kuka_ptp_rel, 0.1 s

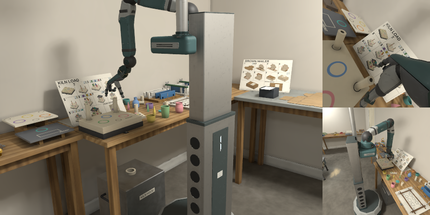R joints -22 64 117 -39 -2, 490 187 969, 2 -2 -100, 91 40 1, 71, tips 15 -12 123, 16 106 124, 6 43 75. Torso joints 935. Base. Camera -928 1136 1326, 70 -66 -25, -69 -72 -3

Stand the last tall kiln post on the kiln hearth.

PTP_REL {A1 1.97, A2 -1.03, A3 0.36, A4 0.14, A5 1.98}
GRIP(67.9)
